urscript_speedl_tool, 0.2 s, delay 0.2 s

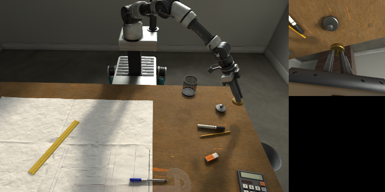R 493 707 718, 46 83 -32, 56 0 83, 20. Camera 804, 0 69 72, 100 1 0

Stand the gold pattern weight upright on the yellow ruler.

speedl(in_tool([0.113, -0.210, -0.134, 0.20, -0.01, 0.30]), a=5)
rq_move(254)
